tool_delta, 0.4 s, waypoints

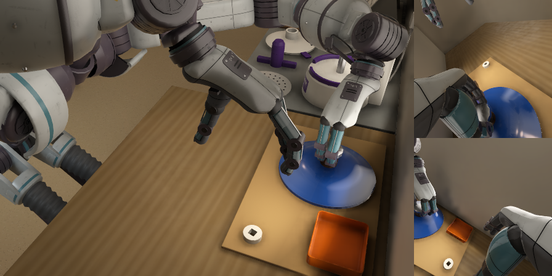R 55 408 475, 0 100 0, 93 0 -38, 119, tips 21 -14 152, 30 130 154, 6 130 155. L 271 591 680, 1 100 0, 53 -1 85, 39, tips 23 -29 153, 30 -87 154, 5 -88 154. Base. Camera 676, 0 64 77, 100 1 0

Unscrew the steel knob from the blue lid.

R500500500500500500500t500500500 L499499500500501428485t501475493i499515497m501510497 B500500500
